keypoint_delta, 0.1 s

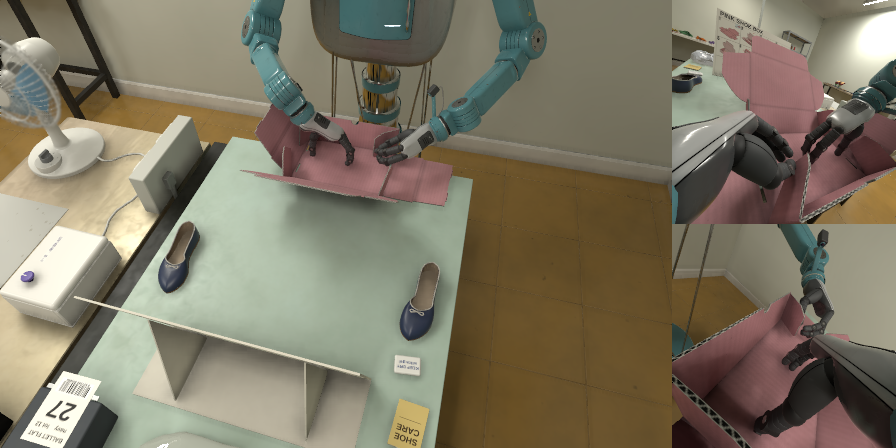R -37 833 915, 1 100 0, 96 -1 -29, 84, tips 15 -3 124, 21 96 126, 4 97 125. L 95 801 899, -79 50 34, 39 0 92, 6, tips 16 -41 120, 20 -59 124, 4 -63 124. Base. Camera 850, -2 78 63, 100 3 0

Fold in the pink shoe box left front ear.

R501510500492498506500502502t501499500i500500500m499508502 L488508514513500528490500478t499523505i500492502m500496502 B500500500
